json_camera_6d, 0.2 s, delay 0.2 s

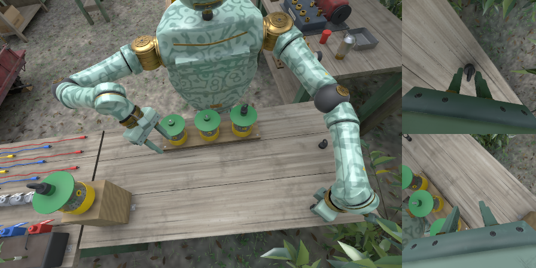R -125 32 609, 53 59 61, -42 81 -41, 46. L 408 255 638, 12 50 86, -74 62 -26, 28. Base. Camera 1581, -12 -50 -86
{"right": {"position": [-0.125, 0.032, 0.609], "rotation": [0.733, 0.042, -0.679, -0.423, 0.810, -0.406], "gripper": 0.046}, "left": {"position": [0.408, 0.255, 0.638], "rotation": [0.663, 0.604, -0.442, -0.739, 0.623, -0.258], "gripper": 0.028}, "base": [0.000, 0.000, 0.000]}

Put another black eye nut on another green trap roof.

{"right": {"position": [-0.125, 0.032, 0.609], "rotation": [0.732, 0.043, -0.680, -0.423, 0.810, -0.405], "gripper": 0.046}, "left": {"position": [0.408, 0.258, 0.642], "rotation": [0.663, 0.604, -0.443, -0.739, 0.622, -0.258], "gripper": 0.028}, "base": [0.000, 0.000, 0.000]}
